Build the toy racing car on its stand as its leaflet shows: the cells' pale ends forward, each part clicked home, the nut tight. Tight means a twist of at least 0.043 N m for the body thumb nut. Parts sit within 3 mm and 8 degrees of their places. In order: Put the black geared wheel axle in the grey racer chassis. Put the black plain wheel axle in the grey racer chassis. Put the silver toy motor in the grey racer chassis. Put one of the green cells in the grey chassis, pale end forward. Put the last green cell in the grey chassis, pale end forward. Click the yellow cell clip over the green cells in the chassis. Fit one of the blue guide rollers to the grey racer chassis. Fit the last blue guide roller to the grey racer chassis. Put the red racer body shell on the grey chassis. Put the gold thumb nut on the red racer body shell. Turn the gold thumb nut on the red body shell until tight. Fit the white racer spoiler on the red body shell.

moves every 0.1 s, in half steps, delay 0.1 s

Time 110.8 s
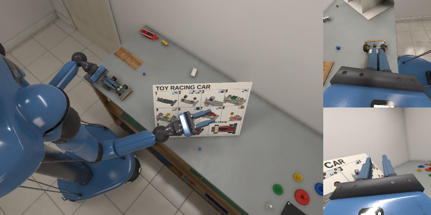C565 R552689330591465522526506404031e422728301 L436737393574553458438529427008e336727365

L500494500
hold
hold
hold
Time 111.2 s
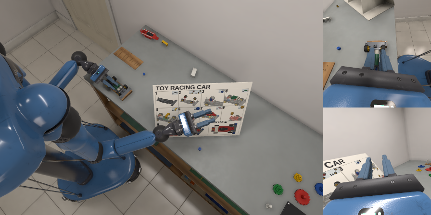C565 R552688331591465522526506404031e422728302 L436736393574553459438529427018e336727365

hold
R491488505500506500528 L500492500
R479474507500512500500 L498484501498498501500
R466458512501514502500 L497480506493494504500
R456444520503516505500 L491480517487490510500
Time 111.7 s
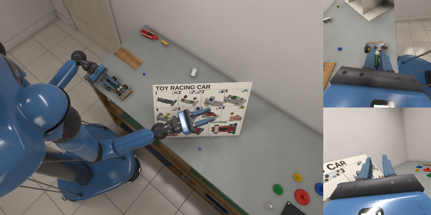C565 R550686331592465518522506403031e421727301 L436734393574553459438529427018e336727365

R450436534502512512500 L482478537482484512500
R452432549502506520500 L471474559480478513500
R460438568499500528500 L462472576480472513500
R467446580495494532500 L458476585482470512500
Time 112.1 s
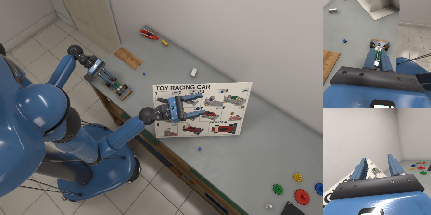C565 R540673339596473510513509401059e422728300 L432729401574555461446514417018e340728368

R471456592491488533500 L461480579487474510500
R474466597488484532500 L469486563492480507500
R472480602487482530500 L479490541496486505500
R472494607488480527500 L489494525497492504500
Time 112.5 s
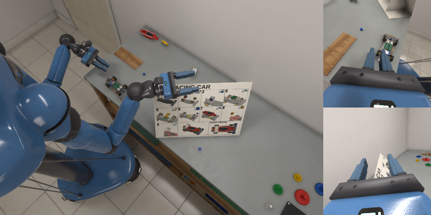C565 R533662358598497518518507402059e438726314 L424724417577556470463502407018e344728373

R474510606487480526500 L493496513
R478524604488482523500 L497498506500498500500
R479536603488484520500
R478544601489486517500
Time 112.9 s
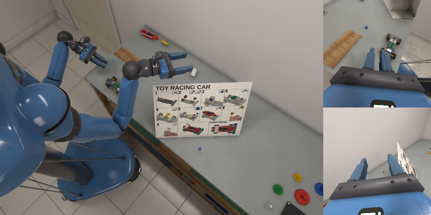C565 R527664382593518531531502405059e446721330 L422724421577557472466500406018e344728374

R478550597493486516500
R479556594492486514500
R480560591491486512500
R479562590492486511500
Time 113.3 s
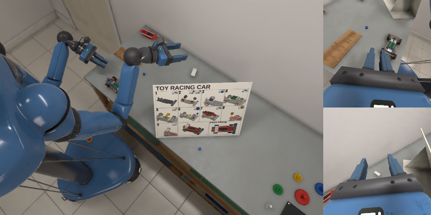C565 R523675404587532538540500409059e446718337 L422724421577557472466500406018e344728374

R478564588494488510500
R480566587494488510500
R480566587494486510500
R477566586494486510500
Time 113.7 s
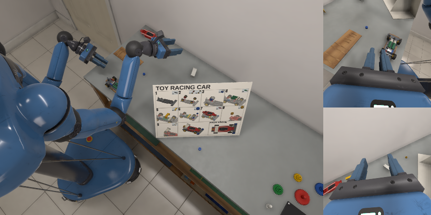C565 R518689423580541544549498413059e444716342 L422724421577557472466500406018e344728374

R479566585493488508500
R479566585495488507500
R478568583496488509500
R476568584494488510500
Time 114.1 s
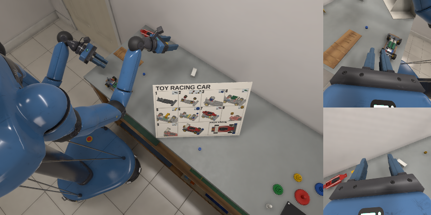C565 R513704442573548548556497418059e444713348 L422724421577557472466500406018e344728374

R478566583493486508500
R478568583495486507500
R475570583496486509500
R475566578496486509500
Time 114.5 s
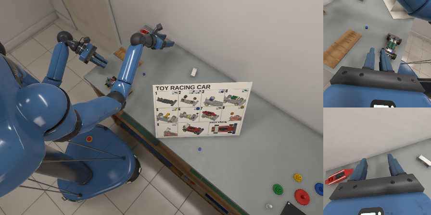C565 R508719461565555552564497423059e445707357 L422724421577557473466500406018e344728374

R478556567497488506500
R481544552497490506500
R487530535498492505500 L499500498
R495516519500494504500
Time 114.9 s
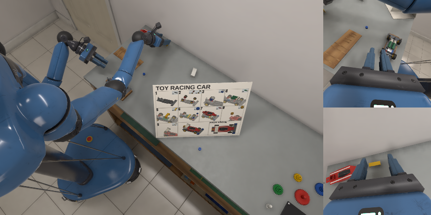C565 R504731475558560555570498429059e446697367 L422724421577557472466500406018e344728374

R498508508
R500502504
hold
hold
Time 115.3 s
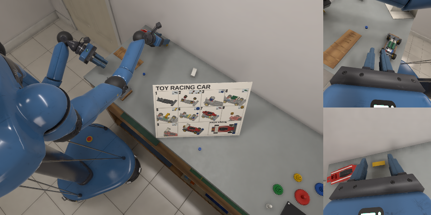C565 R502735479555561557572500431059e446695369 L422724421577557472466500406018e344728374

hold
R507512505
R513526511
R510528510
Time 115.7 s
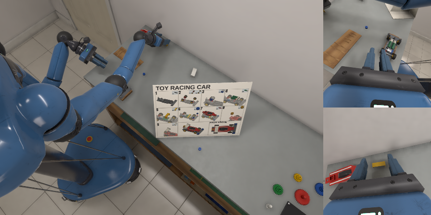C565 R503737480555561557572500431059e447694370 L422724421577557472466500406018e344728374

R504522503500498500500
R499516498
R499510498
R500506500
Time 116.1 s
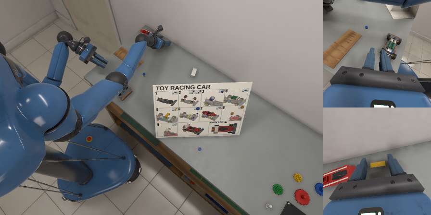C565 R504742481554561557573500432059e448691372 L422724421577557472466500406018e344728374

hold
hold
R500500500
hold
hold
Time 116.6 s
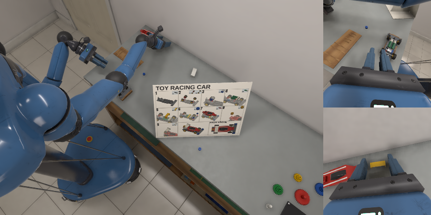C565 R504742481554561557573500432059e448690372 L422724421577557472466500406018e344728374

R500498500500500500460
R500500500500500500460
R500500500500500500460
hold
R500498500500500500460
R500498500500500500490
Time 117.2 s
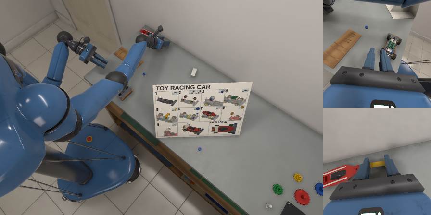C565 R504742481554561557573500432043e448690372 L422724421577557472466500406018e344728374

R500500500500500500490
R499500498500500500490
hold
hold
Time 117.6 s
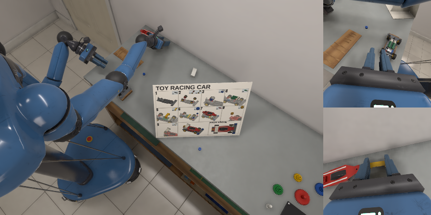C565 R504742481554562557573500432042e448690372 L422724421577557472466500406018e344728374

hold
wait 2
R500488500
R498476501502500499500
R498472501505502493500
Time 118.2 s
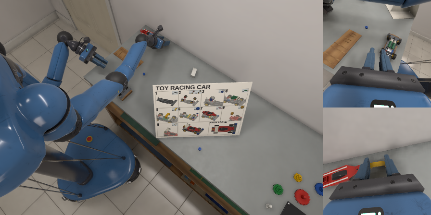C565 R504741481554561558573500432042e448690372 L422724421577557472466500406018e344728374

R496472500512502484500
R493468499520502478500
R490462499524502473500
R486462499526498472500
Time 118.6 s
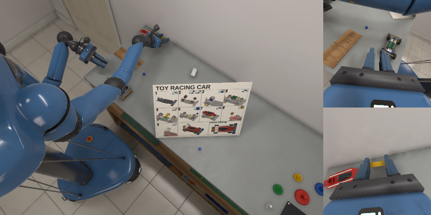C565 R503734481562548562572498430042e445696368 L422724421577557472466500406018e344728374

R481464499528494473500
R477466496528488476500
R473468497526482477500
R469472494524476482500
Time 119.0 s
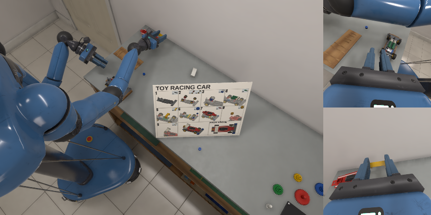C565 R500727480565525572574497433042e441704361 L422724421577557472466500406018e344728374

R470474491524472485500
R472476486521470488500
R471478482518466492500
R470480475517464493500
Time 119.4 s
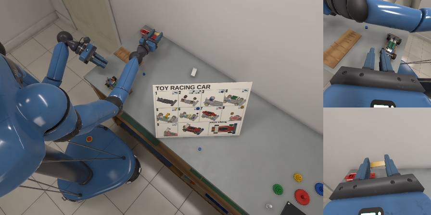C565 R492721478549503587587498451042e440711352 L422724421577557472466500406018e344728374

R471480468515464494500
R466484464511464496500
R463488459505462497500
R459492454501462497500
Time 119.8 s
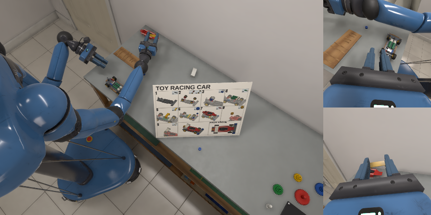C565 R485718471523493597597498477042e441717342 L422724421577557472466500406018e344728374

R454496450498462497500
R447500442494462494500
R444506435489464492500
R441510430483468494500
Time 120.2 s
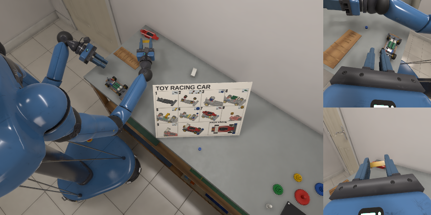C565 R474718459495496600600495505042e441721331 L422724421577557472466500406018e344728374

R439510427477470492500
R437510423475472491500
R439510422474474489500
R439508422473476488500
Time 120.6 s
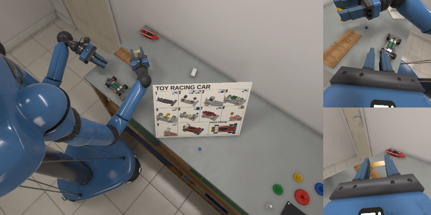C565 R461720443474515595596492527042e436725320 L422724421577557472466500406018e344728374

R439508422473476488500
R441508423474474489500
R446510423474472489500
R449512421474472489500
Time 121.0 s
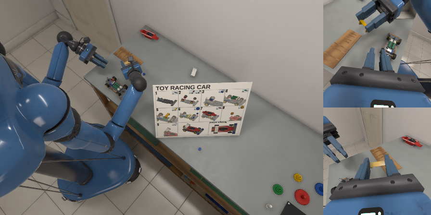C565 R448723426460536584588491546042e432727312 L422724421577557472466500406018e344728374

R454516420476470490500
R458522420477468492500
R465526424479470491500
R472526438483474494500
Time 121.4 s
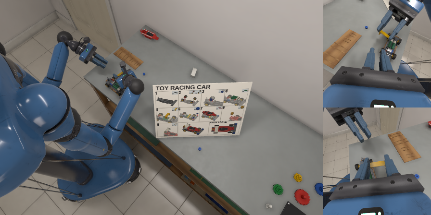C565 R439727410448552568578495563042e429727308 L422724421577557472466500406018e344728374

R479524454486478496500
R488516470491484496500
R493510483496490497500
R496506493497494499500
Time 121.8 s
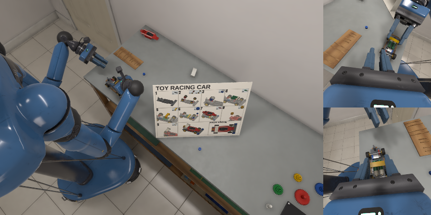C565 R435732399441561553566499575042e428727306 L422724421577557472466500406018e344728374

hold
hold
hold
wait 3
R499512498497496486500
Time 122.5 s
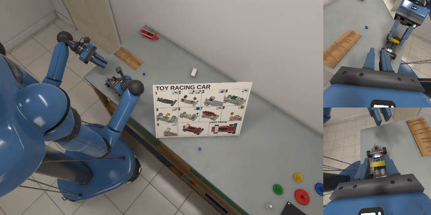C565 R434733398440562551565500576042e429727307 L422724421577557472466500406018e344728374

R498522497493494474500
R498520497494496481500
R500514500
R499508503
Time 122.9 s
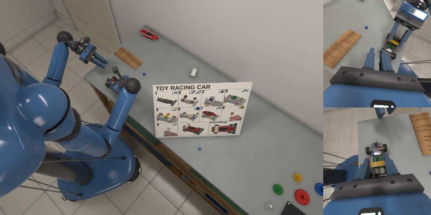C565 R434736398446570547563495578042e428727307 L422724421577557472466500406018e344728374

R498502505501500502500
R500500504502500512500
R503500501505498522500
R503500498506500519500
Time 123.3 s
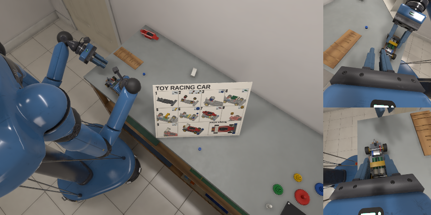C565 R434737398444568547562497578042e429727307 L422724421577557472466500406018e344728374

hold
R499500498501500502500
hold
hold
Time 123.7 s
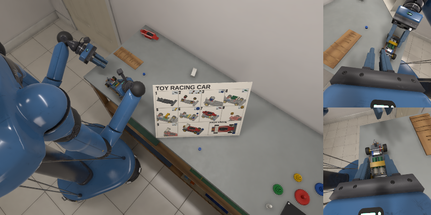C565 R434737398438562549562500578042e429727307 L422724421577557472466500406018e344728374

hold
R500504500
R500508500
R500506500
R500504500
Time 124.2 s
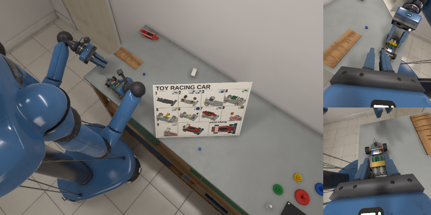C565 R435738398438562549562500578042e428727306 L422724421577557472466500406018e344728374

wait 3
R500500500
R500496500
hold
R500496500
hold
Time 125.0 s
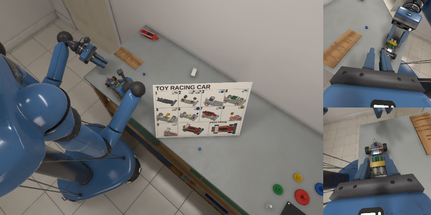C565 R435738398438562549562500578042e428727307 L422724421577557472466500406018e344728374

hold
hold
R500502500500500500514
R500504500500500500508
hold
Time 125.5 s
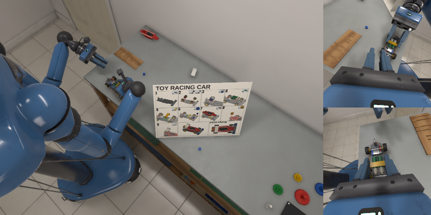C565 R435738398439562549562500578042e429727307 L422724421577557472466500406018e344728374

hold
hold
hold
hold
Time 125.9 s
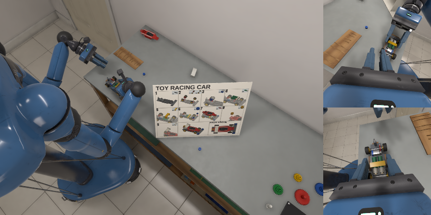C565 R435738398438562549562500578050e428727306 L422724421577557472466500406018e344728374

hold
R499484498 L514502501500500500512
R500466500 L532504500501500502500
R504450500504506500500 L550508500502498503500
R508438498506514499500 L565512503500496504500
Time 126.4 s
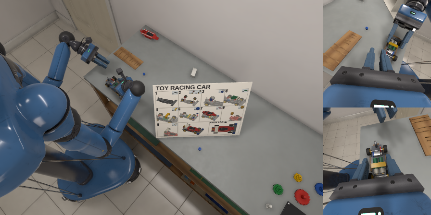C565 R434735398439562549562500578050e429727307 L425724421577558473466500406025e345727375

R515418494508520498500 L579512502500496504500
R526402493511524499500 L590514501502496503500
R538396490512526500500 L594516500503496505500
R546398488513524502500 L595518502503496505500
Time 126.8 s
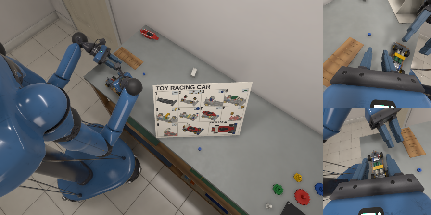C565 R438717397447559561573494568050e430727308 L442727421576560475469500405030e351727381

R554404486512520505500 L593520503501494506500
R559408483511520508500 L588524502502494508500
R565412480511518508500 L573526500504496507500
R569418476513518507500 L556524499503496505500
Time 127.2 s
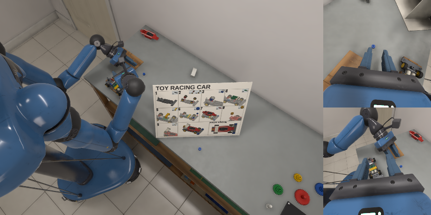C565 R448698394456553572582492556050e438726314 L460731421573564478471499404030e362724387

R575424470510518506500 L537518500503496505500
R577428466509520504500 L521510500
R581436460509520504500 L510504501
R583444456508520502500 L503502501
